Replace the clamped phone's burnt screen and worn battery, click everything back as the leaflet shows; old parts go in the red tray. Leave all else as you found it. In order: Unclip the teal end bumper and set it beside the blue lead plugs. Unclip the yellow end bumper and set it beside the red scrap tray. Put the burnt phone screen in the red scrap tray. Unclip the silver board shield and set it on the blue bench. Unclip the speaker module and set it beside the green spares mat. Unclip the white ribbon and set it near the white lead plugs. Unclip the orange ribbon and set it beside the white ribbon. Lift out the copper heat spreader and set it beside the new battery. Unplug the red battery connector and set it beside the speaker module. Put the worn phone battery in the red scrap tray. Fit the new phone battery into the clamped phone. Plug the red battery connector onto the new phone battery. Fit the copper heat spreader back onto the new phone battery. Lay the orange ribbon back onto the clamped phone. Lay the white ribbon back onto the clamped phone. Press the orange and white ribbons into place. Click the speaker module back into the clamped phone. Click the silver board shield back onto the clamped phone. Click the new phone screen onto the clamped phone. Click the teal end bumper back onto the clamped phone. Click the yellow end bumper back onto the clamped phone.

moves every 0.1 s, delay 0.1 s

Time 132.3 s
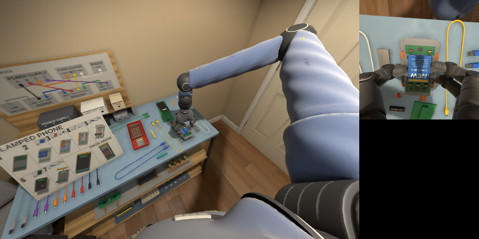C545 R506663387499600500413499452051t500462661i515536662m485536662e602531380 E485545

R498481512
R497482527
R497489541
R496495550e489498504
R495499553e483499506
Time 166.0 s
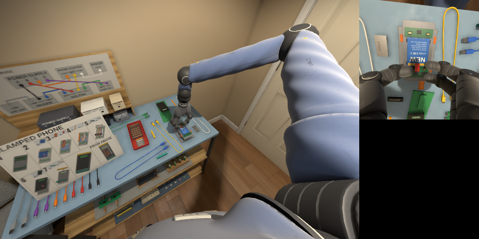C545 R500659395492600496413491452024t500476659i515523660m485522660e604531380 E485545

R499498499
hold
hold
R496500498501500498500
R491501497502500496500
R488502496503500494500
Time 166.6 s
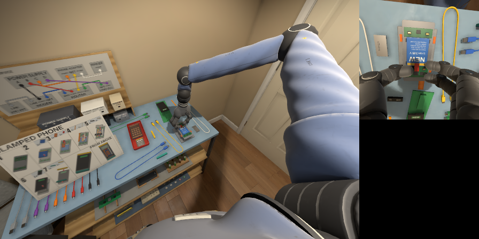C545 R499659395494600497413493451024t500476659i515523660m485522660e603531380 E485545

R489503496503499494500
R493505497
R497507498501500499500
R500507499
R500505499
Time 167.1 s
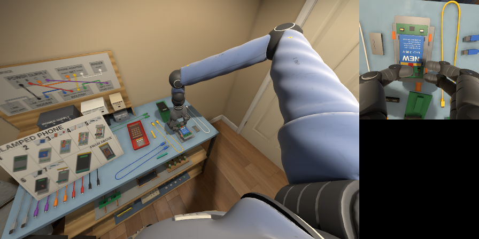C545 R497662394500600500413500451024t500476659i515523660m485522660e593531384 E485545

hold
hold
R499504498
R499506498
R499507498t500499502
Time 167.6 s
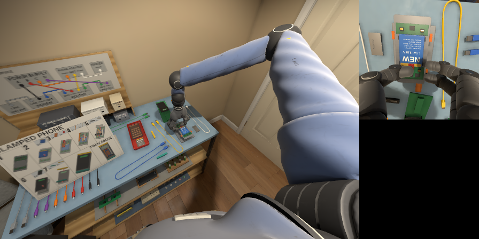C545 R497663394500600500413500451023t500477657i515523660m485522660e593532384 E485545

R498508498
R498507498t500499504
hold
hold
R498501498t500498506
R499496498e504497498
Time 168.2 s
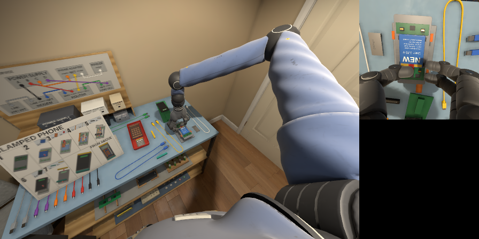C545 R497664395501600501413501451023t500477656i515523660m485522660e592533385 E485545

R502491499
R505488500t500498504
R509489501t500499501
R511492501t500501498
Rt500501497
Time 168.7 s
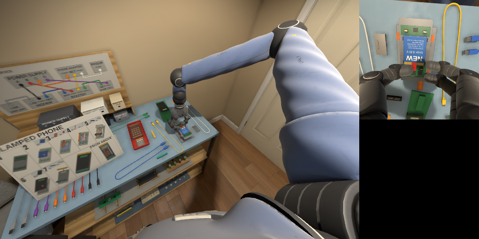C545 R499660394500600500413500451025t500475662i515523660m485522660e596529383 E485545

R501498499t500501497
hold
hold
hold
R498493502
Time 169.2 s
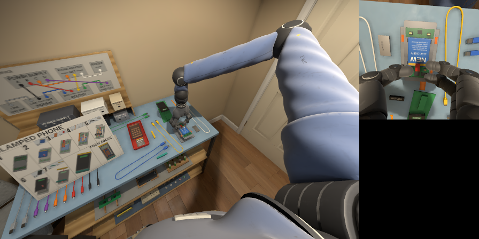C545 R501659395500600500413500451023t500476659i515523660m485522660e598529382 E485545

R493489507
R484490517
R477496526
R472501532e467503510
R471505533e465505510
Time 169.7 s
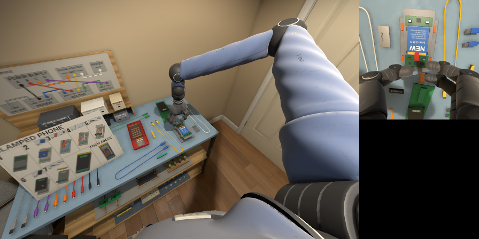C545 R495656402500600500413500451023t500476659i515523660m485522660e592528384 E485545

R476515527e470511509
R483524520
R491524511
R496519504
R499510499
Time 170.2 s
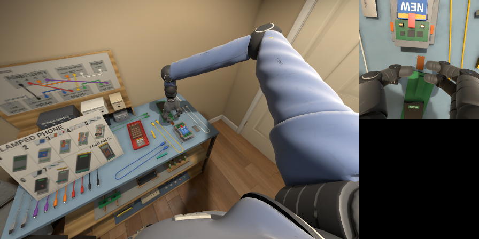C545 R485665415500600499413500451023t500476659i515523660m485522660e579533388 E485545

hold
hold
R499499499
hold
hold
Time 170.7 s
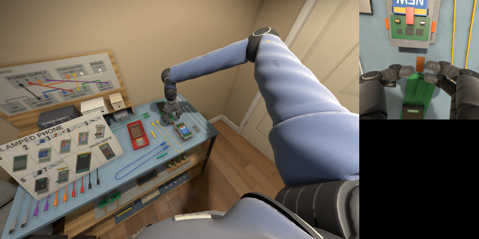C545 R485668415500600500413500451023t500476659i515523660m485522660e578535388 E485545

R499506498500502500500
R499512498
R499514498500502499500
R499509499
R499508499
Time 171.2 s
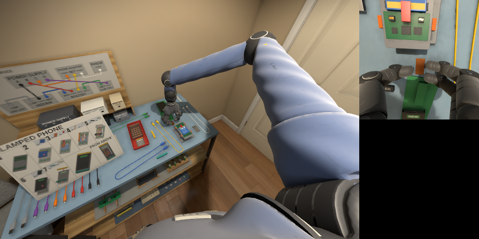C545 R484672415500600500412500453023t500476659i515523660m485522660e577538389 E485545

R499507499
hold
R500500499
Rm500501500
hold
Rt500504500i500496500m500496500
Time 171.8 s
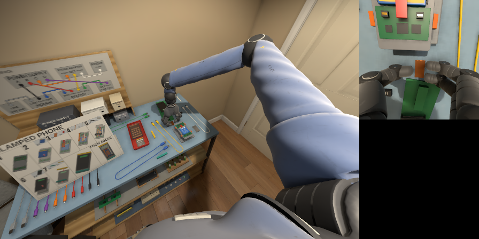C545 R484675415500600500412500453023t500476659i515522660m485522660e576540389 E485545

R500500499t500505500i500495500
Rm500495500
Rt500503500i500496500m500496500
Rt500499500i500496500m500499500
Rt500500499i500499500
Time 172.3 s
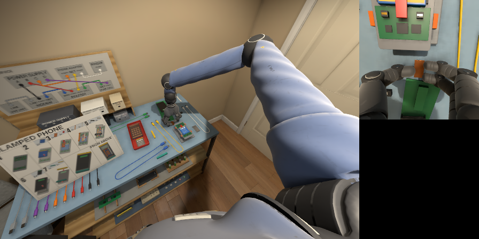C545 R484675415500600500412500453015t500481659i515518660m485518660e576540389 E485545

R500501499t500502498i500498499m500498499
Rt500505497i500497498m500497498
hold
Rt500506498i500496499m500496499
R500499499
R500497499
R500495499t500506497i500495498m500495498e499498500
R499492499e499495500
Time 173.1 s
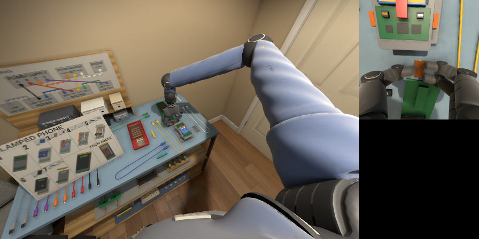C545 R484675415500600500412500453014t500481659i515518660m485518660e577540389 E485545

R499490499e502494499
R499488498
R500488498
R499490500
hold
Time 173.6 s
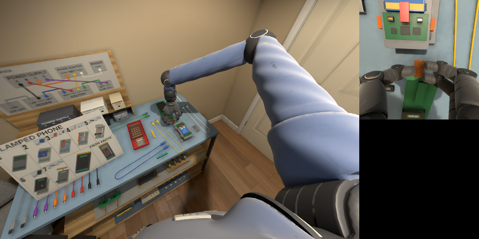C545 R484670415500600500412500453014t500481659i515518660m485518660e577536389 E485545

hold
hold
hold
hold
R500490498t500509495i500492496m500492496
R501482496t500511494i500491496m500491496
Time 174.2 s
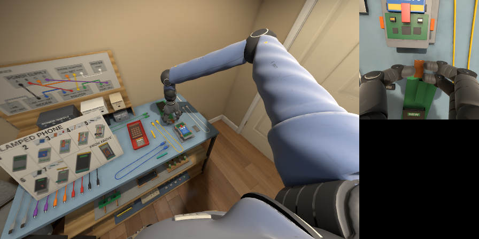C545 R484670415501600500412500453014t500481659i515518660m485518660e577536389 E485545

R505472491m500490496
R511468484i500490496e517483494
R519472475e526484492
R525483467500499500500e532489490
R528493463e533496490
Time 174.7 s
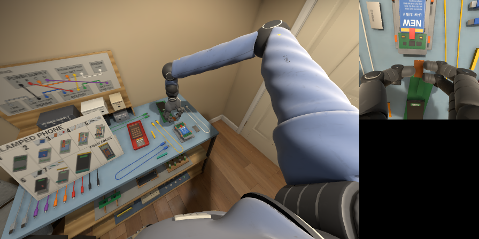C545 R489658409500600500412500453014t500480659i515517660m485517660e585529386 E485545

R528497462499499500500e532500490
R527499464499499500500e532500490
R525500466e527504491
R518503475e519505494
R511507484
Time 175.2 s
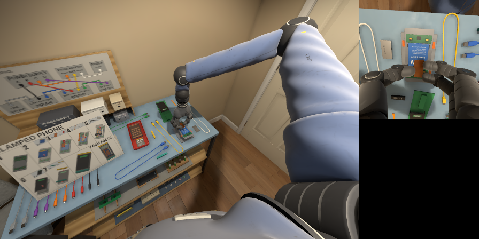C545 R503656390499600501412500452014t500480659i515517660m485517660e601527380 E485545

R504505493
hold
R499498499
hold
R500499499t500510495i500492496m500492496
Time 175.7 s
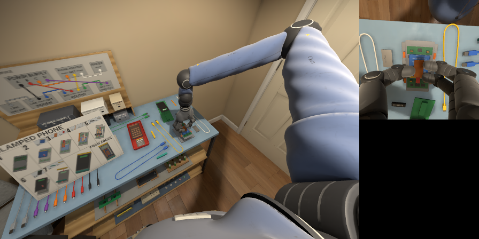C545 R506658386500600500412500452014t500480659i515517660m485517660e603529380 E485545

R499504499t500508496i500493497m500493497
R499508499500499499500t500506496i500495497m500495497
R499508499t500505497m500496498
R499505499i500496498
R499504498t500504497i500497498m500497498
